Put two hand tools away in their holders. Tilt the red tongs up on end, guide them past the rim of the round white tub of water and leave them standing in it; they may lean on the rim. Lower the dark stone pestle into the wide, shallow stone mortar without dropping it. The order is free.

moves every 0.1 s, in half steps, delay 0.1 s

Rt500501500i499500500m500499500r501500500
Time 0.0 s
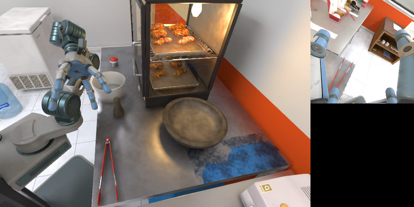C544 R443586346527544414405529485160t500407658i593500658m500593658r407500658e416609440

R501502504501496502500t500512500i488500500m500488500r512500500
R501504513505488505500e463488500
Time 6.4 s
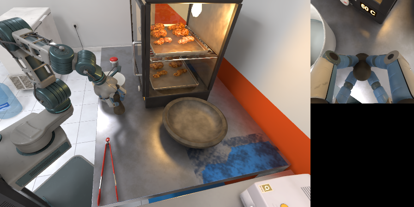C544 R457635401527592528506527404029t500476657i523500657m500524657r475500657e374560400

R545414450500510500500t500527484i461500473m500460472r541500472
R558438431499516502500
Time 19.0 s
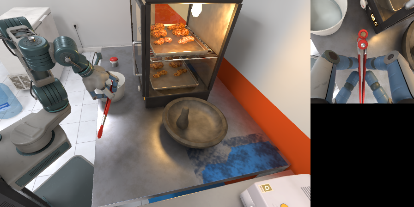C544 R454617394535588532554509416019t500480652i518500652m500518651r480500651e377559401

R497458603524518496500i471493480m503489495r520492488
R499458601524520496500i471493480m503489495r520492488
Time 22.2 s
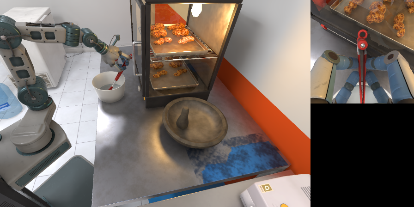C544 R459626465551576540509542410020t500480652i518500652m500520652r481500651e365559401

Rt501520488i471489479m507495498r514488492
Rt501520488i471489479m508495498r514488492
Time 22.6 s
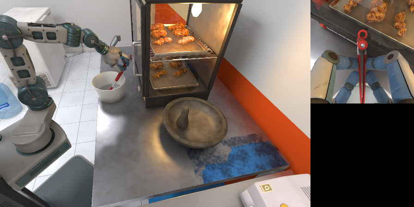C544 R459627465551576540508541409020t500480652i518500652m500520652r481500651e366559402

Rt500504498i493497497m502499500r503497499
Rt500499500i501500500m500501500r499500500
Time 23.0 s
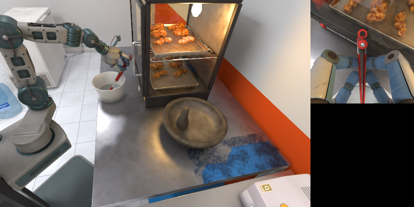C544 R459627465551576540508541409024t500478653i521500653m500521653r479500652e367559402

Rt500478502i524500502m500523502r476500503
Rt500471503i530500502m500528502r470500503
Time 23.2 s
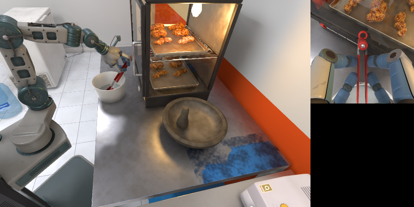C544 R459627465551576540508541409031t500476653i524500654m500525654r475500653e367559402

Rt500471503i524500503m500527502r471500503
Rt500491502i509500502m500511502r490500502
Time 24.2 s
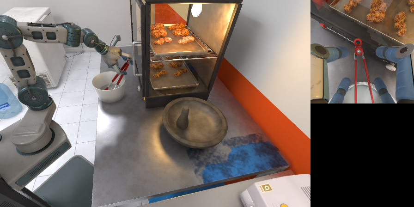C544 R459627465551576540508541409081t500450657i550500657m500550657r450500657e366559402

R477438485492498512500
R466428480489498518500
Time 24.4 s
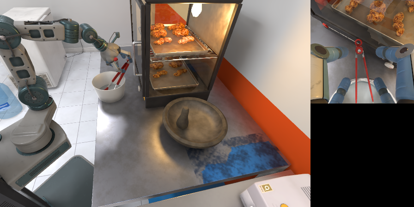C544 R457621463548579538508540409080t500450657i550500657m500550657r450500657e365559401

R450428480488496522500
R438434483487496525500
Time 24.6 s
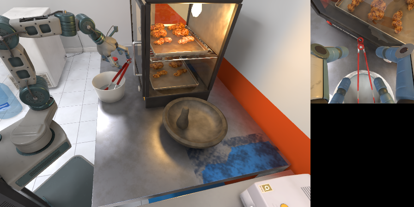C544 R452613461542583535506536407080t500450657i550500657m500550657r450500657e364559400

R433444486487496525500
R435454488487496525500
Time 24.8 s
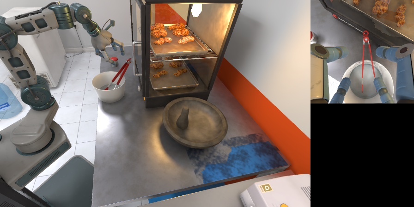C544 R447608460536587533505534406080t500450657i550500657m500550657r450500657e364559399

R449466490488496520500
R469480492492498514500e531500507
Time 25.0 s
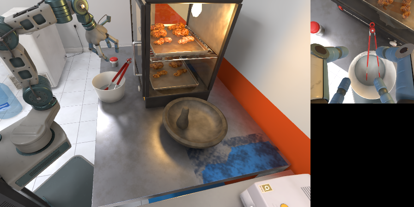C544 R438602458527592529503529404080t500450657i550500657m500550657r450500657e365559398

R485492496e525500507
Re514500502
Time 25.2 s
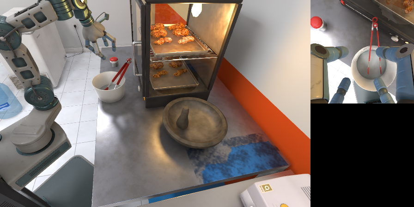C544 R435600457523594527502527404080t500450657i550500657m500550657r450500657e367559398

hold
hold
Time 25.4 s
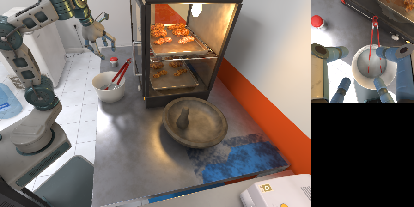C544 R435600457523594526502527404080t500450657i550500657m500550657r450500657e368559399

hold
hold
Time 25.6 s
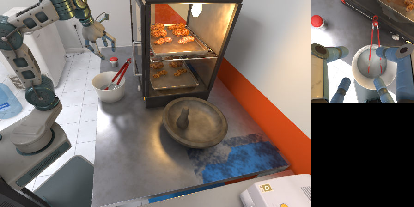C544 R435600457522594527502527404080t500450657i550500657m500550657r450500657e369559399

hold
hold
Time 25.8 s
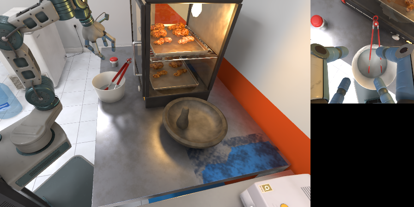C544 R435600457522594527502527404080t500450657i550500657m500550657r450500657e369559399

hold
hold
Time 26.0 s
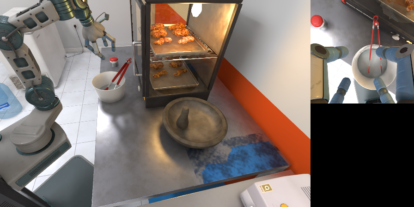C544 R435600457522594527502527404080t500450657i550500657m500550657r450500657e369559399

hold
hold
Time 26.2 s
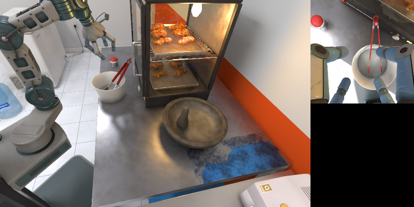C544 R435600457522594527502527404080t500450657i550500657m500550657r450500657e369559399

hold
hold
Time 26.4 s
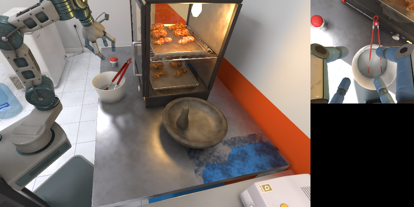C544 R435600457522594527502527404080t500450657i550500657m500550657r450500657e369559399

done
